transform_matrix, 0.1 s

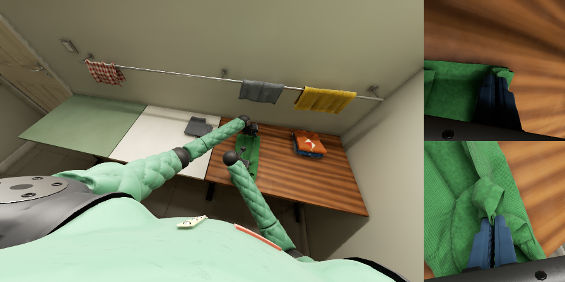R 571 -97 67, 28 -51 -81, -23 -86 45, 4. L 871 -139 42, 22 -52 -82, 1 -84 54, 3. Base. Camera 134 18 896, 57 14 -81, 24 -97 0
right matrix: 0.931 -0.231 0.282 0.571 -0.060 -0.860 -0.507 -0.097 0.359 0.455 -0.815 0.067; gripper: 0.004
left matrix: 0.976 0.005 0.216 0.871 0.121 -0.843 -0.525 -0.139 0.179 0.538 -0.824 0.042; gripper: 0.003
base: 0.000 0.000 0.000

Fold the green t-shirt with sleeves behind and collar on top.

right matrix: 0.945 -0.147 0.292 0.572 -0.005 -0.899 -0.438 -0.114 0.327 0.412 -0.850 0.081; gripper: 0.001
left matrix: 0.978 0.010 0.208 0.870 0.108 -0.878 -0.466 -0.147 0.178 0.478 -0.860 0.049; gripper: 0.000
